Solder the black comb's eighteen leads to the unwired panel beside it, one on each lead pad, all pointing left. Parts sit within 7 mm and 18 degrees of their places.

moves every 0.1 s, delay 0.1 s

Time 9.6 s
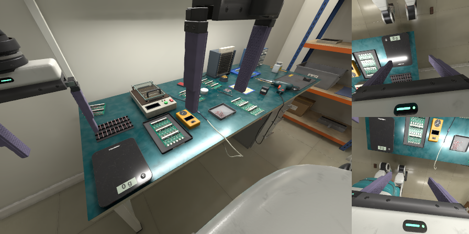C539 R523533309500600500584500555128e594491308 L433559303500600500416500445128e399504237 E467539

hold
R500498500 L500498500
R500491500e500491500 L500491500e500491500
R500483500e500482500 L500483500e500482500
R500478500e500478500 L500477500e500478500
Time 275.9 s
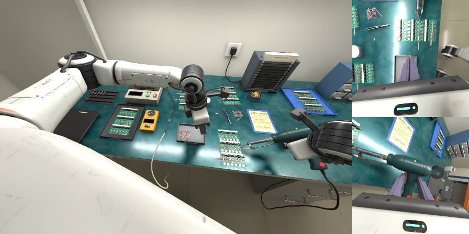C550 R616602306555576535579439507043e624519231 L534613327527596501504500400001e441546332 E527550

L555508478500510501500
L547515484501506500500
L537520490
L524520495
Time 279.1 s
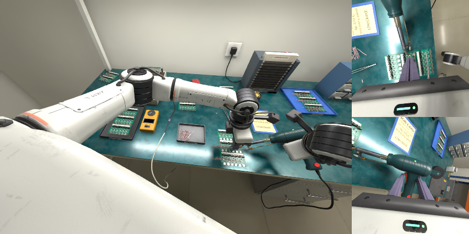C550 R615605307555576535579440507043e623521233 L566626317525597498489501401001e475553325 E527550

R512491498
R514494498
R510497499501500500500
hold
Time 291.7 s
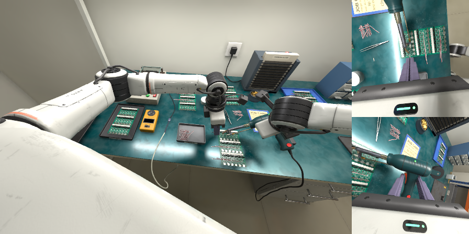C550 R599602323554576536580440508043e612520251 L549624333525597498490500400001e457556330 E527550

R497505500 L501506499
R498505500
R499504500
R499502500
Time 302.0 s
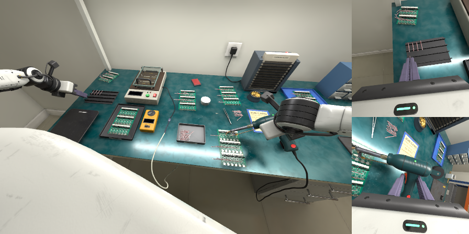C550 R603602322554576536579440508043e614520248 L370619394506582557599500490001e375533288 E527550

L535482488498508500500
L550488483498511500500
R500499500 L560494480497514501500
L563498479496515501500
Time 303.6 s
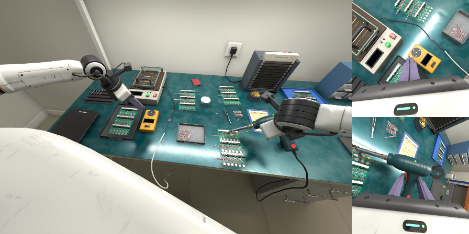C550 R603602322554576536579440508043e614520249 L461613362533592523559500419001e381538298 E527550

L552499482499516503500
L552501480498516503500
L552501481498515503500
L553500481499515503500
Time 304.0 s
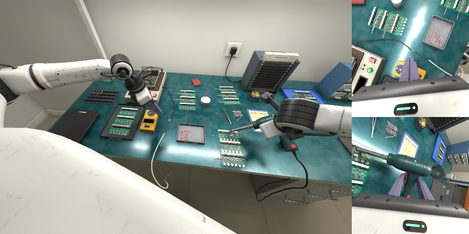C550 R603602322554576536579440508043e613520249 L484613354533594513538500407001e392544312 E527550

L554500480499515503500
L555501479499515503500e549507527
L557500480500515503500
L559500479500515503500
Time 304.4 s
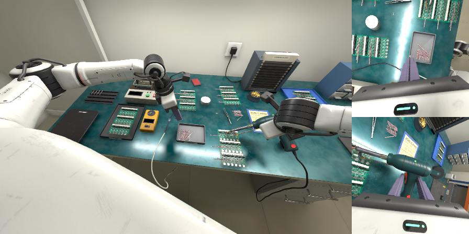C550 R603602322554576536579439508043e614520249 L509613345530595504515500401001e412549324 E527550

L560501478500514503500
L560504479500513502500
L558508481500512502500
L550514485500508501500
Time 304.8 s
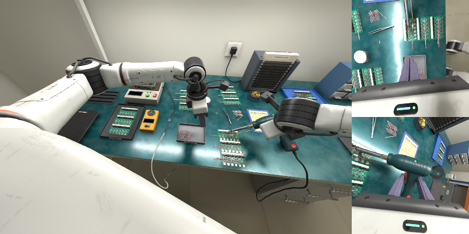C550 R603602322554576536579440508043e613520249 L535614336525597498494499400001e440551332 E527550

L541519490
L527519495
L516516498501499499500
L507510500
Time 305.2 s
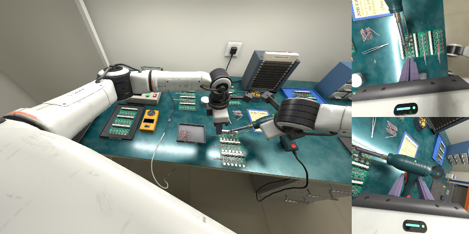C550 R603602322554576536579440508043e613520249 L551622333524597497489499401001e459554330 E527550

hold
hold
hold
hold
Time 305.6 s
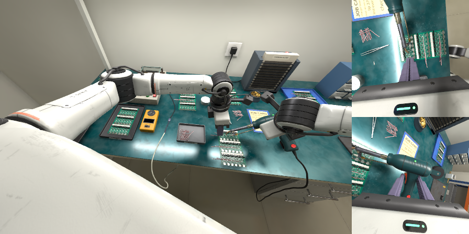C550 R603602322554576536579440508043e614520249 L552623333524597497490500401001e461556329 E527550

R499502501 L501503500
R498504501 L502506500
R497505501 L502507500
R498505501 L502506500
R498504500
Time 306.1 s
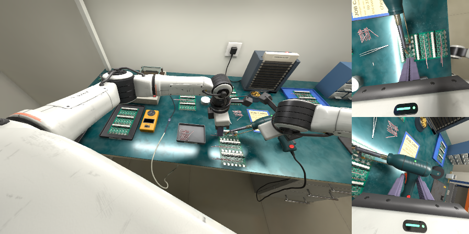C550 R602604322554576536579439508043e613521250 L553625333524597497490500401001e461557329 E527550

R499503500
hold
R500501500
hold
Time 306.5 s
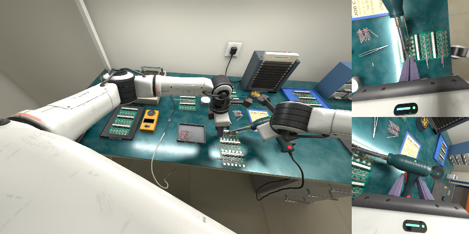C550 R602605323554576536579440508043e613521250 L553626333525597497490500401001e461557329 E527550

hold
hold
hold
hold
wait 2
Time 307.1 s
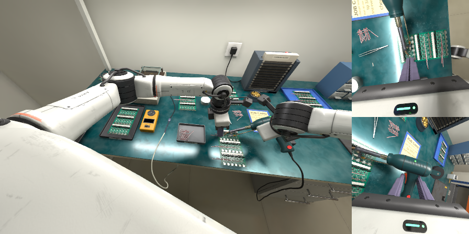C550 R602605323554576536580440508043e613522250 L553626333525597497490500401001e461557329 E527550

hold
hold
hold
hold
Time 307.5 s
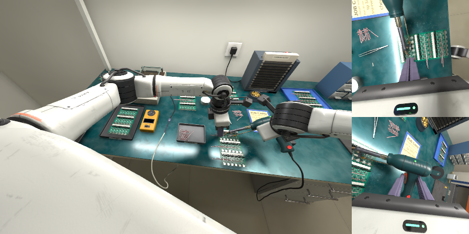C550 R602605323554576536580440508043e613522250 L553626333525597497490500401001e461557329 E527550

R500499500
R503495500
R506491499
R511490498
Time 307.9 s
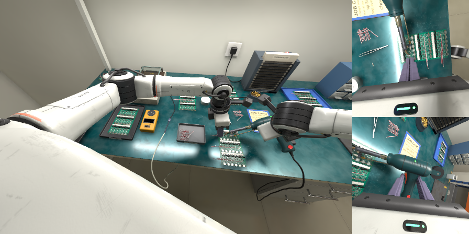C550 R603604322554576536579440508043e613521250 L553626333525597497490500401001e461557329 E527550

R513493498
R509497498
hold
R500499500
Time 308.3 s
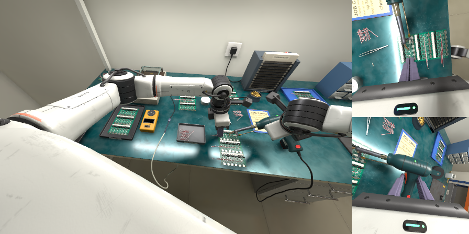C550 R607602322554576536579440508043e615520246 L553626333525597497490500401001e461557329 E527550

hold
hold
hold
hold
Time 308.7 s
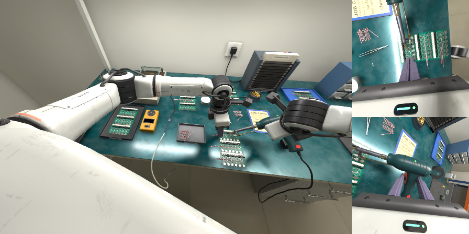C550 R607602322554576536579440508043e615520246 L553626333525597497490500401001e461557329 E527550

hold
hold
hold
L499501500500500500510
L499501500500500500507
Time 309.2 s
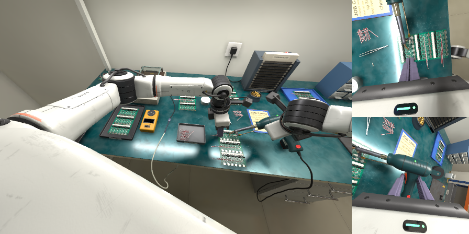C550 R607602322554576536579440508043e615520246 L553626333525597497490500401001e461557329 E527550

hold
L500501500
R500498500 L500499500
R500492500 L499491500
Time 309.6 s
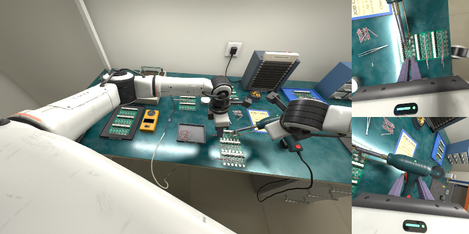C550 R607602322554576536579440508043e615520246 L553626333525597497490500401007e461557329 E527550

R500485500 L496482500
R500477500 L491475500
R500473500 L488472501
R499477500 L488475502
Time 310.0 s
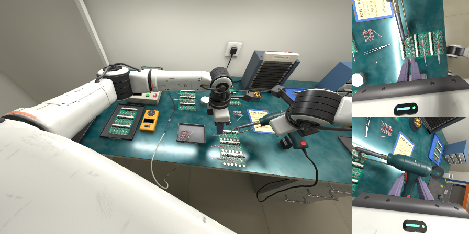C550 R607595322554576536579440508043e616517245 L550618333525597498490500400007e459554330 E527550

R499484500 L491482501
R500491500 L495491500
hold
hold
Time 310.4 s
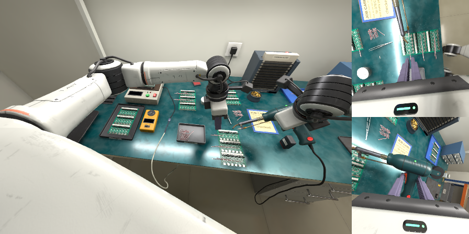C550 R607589322554576536579440508043e616513243 L547611333525597497490500400007e455550331 E527550

hold
hold
R500499500 B503500502
B514500512
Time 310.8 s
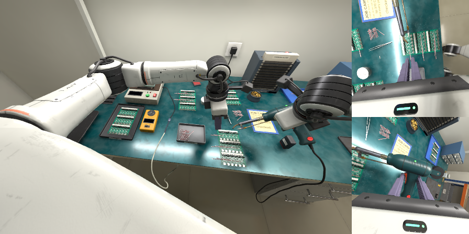C550 R607589322554576536579440508043e616513243 L547611333525597497490500401007e455550331 E527550

B529501526
R500501503 B542501536
B546501539
L500500501 B541501535
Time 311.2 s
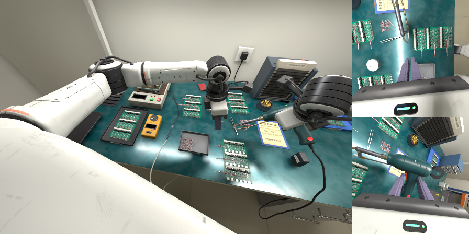C550 R607589322554576536579440508043e615513239 L547612333525597497490500400007e455550329 E527550

B528501524
B511501510
R500498497 L500499498
hold
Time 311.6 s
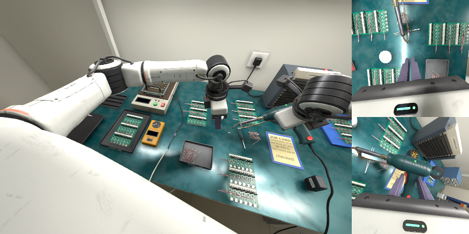C550 R607589322554576535579440508043e615513243 L547612333525597497490499401007e455550331 E527550

hold
hold
hold
hold
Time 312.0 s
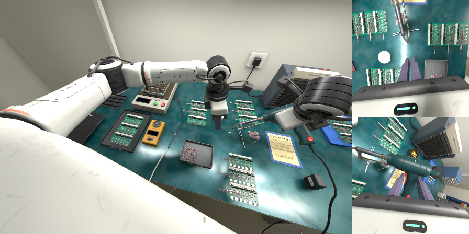C550 R607589322554576536579440508043e616513243 L547612333525597497490500401007e455550331 E527550

hold
hold
hold
hold
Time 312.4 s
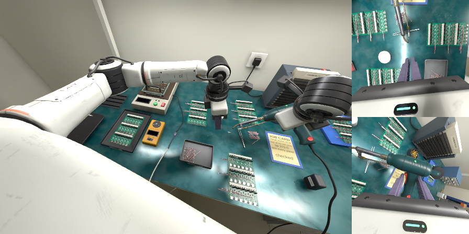C550 R607589322554576536579440508043e616513243 L547612333525597497490500401007e455550331 E527550

hold
hold
hold
hold
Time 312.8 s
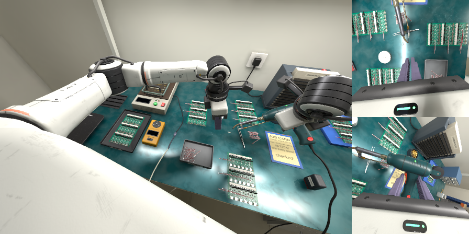C550 R607589322554576536579440508043e616513243 L547612333525597497490500401007e455550331 E527550

hold
hold
hold
hold
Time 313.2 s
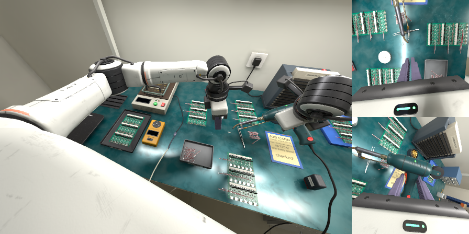C550 R607589322554576536579440508043e616513243 L547612333525597497490500401007e455550331 E527550

hold
hold
hold
hold
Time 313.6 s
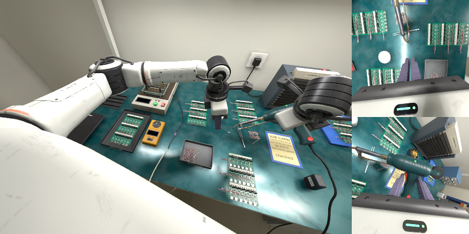C550 R607589322554576536579440508043e616513243 L547612333525597497490500401007e455550331 E527550

R508499500 L499491501
R517499501500501500500 L495483503
R526499501500506500500 L482483512500498499500
R531499500501512500500 L468488522500495499500
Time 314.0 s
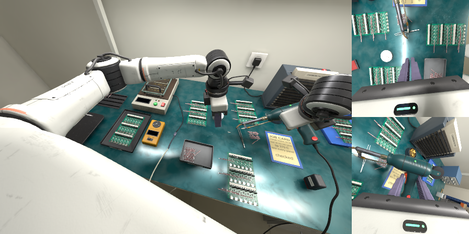C550 R612589322555576534580440506043e617514242 L545607335525597497490500400007e454549332 E527550

R531499500501516499500 L457493531500491498500
R530499499500517499500 L451496535500488497500
R528498499500517500500 L449499535500486497500
R527498499501517500500 L451499534500485497500
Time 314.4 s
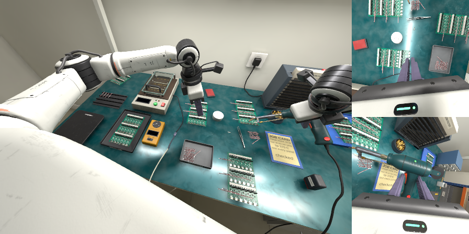C550 R626589322562576520579440487043e616515243 L525604348529596502506500400007e436547332 E527550

R526499499501517499500 L453499533500485497500
R526499499500517499500 L454500532500486497500
R526499500500517500500 L454500530501486497500
R526499500501517500500 L455500529501485496500
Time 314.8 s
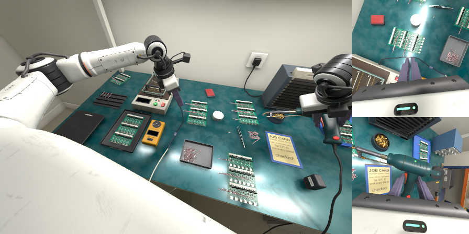C550 R638589321565576503572440467043e613518248 L504604363533594509528500404007e416547327 E527550

R528500499501516499500 L455500527501485497500
R528503499500516499500 L454500525502485497500
R524511500500513499500 L454499524502485497500
R517517500501508499500 L454499523502486497500
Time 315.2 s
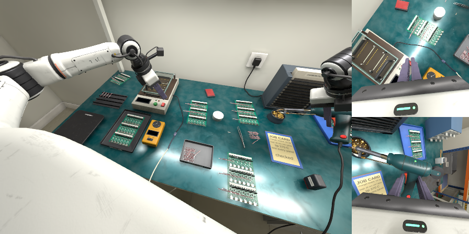C550 R650591321563576486562440449043e608523256 L484604374535592519549500413007e401545319 E527550

R510518500501504499500 L454500521502486497500
R503516500 L453500519503485497500
R501509499 L451500519503485498500
R502502498 L450499518502485498500
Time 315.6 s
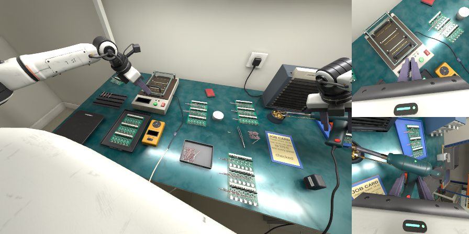C550 R653598321563576484558440445043e605529259 L463604383533589530567500426007e390543310 E527550

R504500496 L450499516503485498500
R504500495 L449500515503486498500
R503499495 L447499515503486498500
R502498497 L445499515503485498500
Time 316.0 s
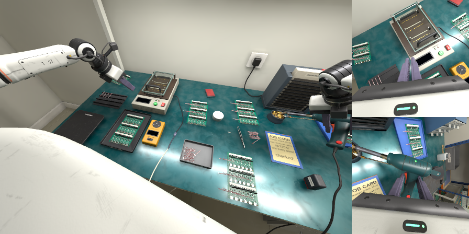C550 R655599319563576484559441445043e607529258 L441603390529587540582500443007e382539301 E527550

R502491498 L443500514503485498500
R501484499 L442502514504485499500
R500481499 L440509515504485499500
R500483499 L443517514503486499500
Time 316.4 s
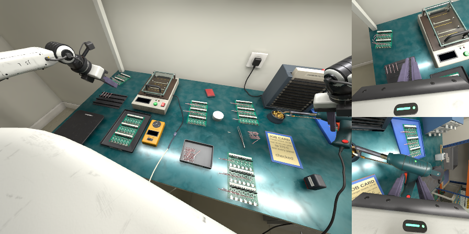C550 R656594319563576484559440446043e608527257 L415604397521584550593500463007e378534293 E527550

R500489500 L460528510503489500500
L478534505502493500500
L491531502501496500500
L498522500
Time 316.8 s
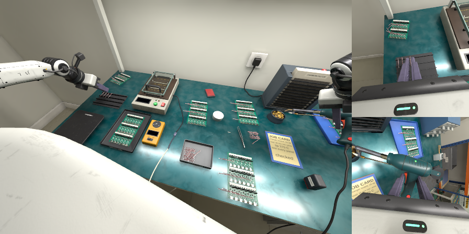C550 R656591318563576483559440446043e608525256 L400616400514582555597499476007e377535293 E527550

R500499500 L501512499
hold
hold
hold
hold
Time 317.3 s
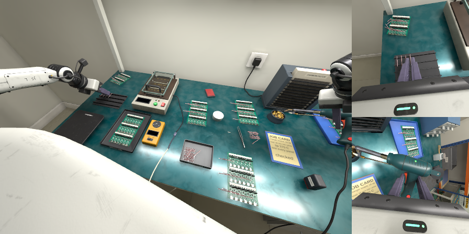C550 R656591318563576483558440446043e608525256 L400621400513582556597500477007e378536294 E527550

hold
R500499500500500500508 L500504503
L501509506
L502511507
R499499500500500499508 L501510507
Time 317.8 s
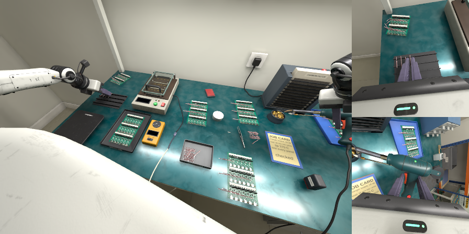C550 R656591318563576483559440446044e608525256 L401623402513582556597500477007e379538296 E527550

hold
R500499501500500500508 L500501501
L500500500
R500499500500500500508
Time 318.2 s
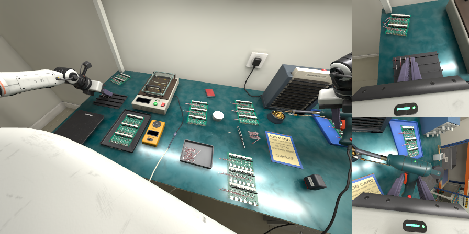C550 R656591318563576483558440446045e608525256 L401625403513582556597500477007e380540298 E527550

hold
L500500500500500500497
hold
hold
hold
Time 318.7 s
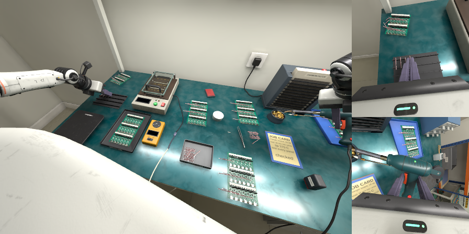C550 R656591318563576483559440446045e608525256 L401625403513582556597500477001e380540298 E527550

L500499499
L499496497
L498493495
L498491495
L499492495
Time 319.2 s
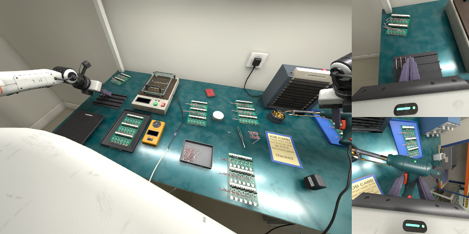C550 R656591318563576483558440446045e608525256 L400624402513582556597500477001e380538297 E527550

L500496497
hold
hold
R494496496500497499504 L500490500500500500497
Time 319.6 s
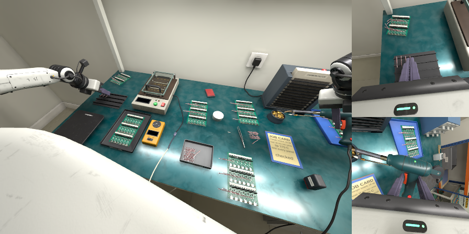C550 R656591318563576483558440446045e608525256 L400622401513582556597500477001e379537295 E527550

R487494491500495499500 L503481498500501500500
R481494485500493500500 L515478489499505500500
R476497481500491501500 L531481480498509501504
R473499480500490501504 L545488472497512501500
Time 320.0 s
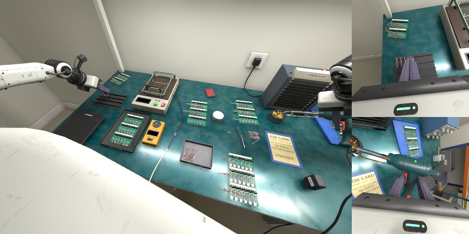C550 R651589315564575488562439450043e613521250 L403615399515582555597500474001e377534293 E527550

R473499480500490500500 L553494467496514501500
R473499480499490500500 L554499466496515501500
R473499480499489501500 L553500467497516501500
R472499480499489501500 L551501467497516501500
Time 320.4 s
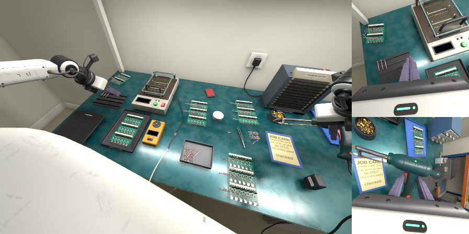C550 R639589306566575499569439461043e619517239 L425612386523585547589500455001e376532290 E527550

R473500481500489500500 L550501467496515502500
R473500481500488500500 L548501469496515502500
R473500480499488500500 L547501470497516502500
R472500480499489500500 L546501470497516502500
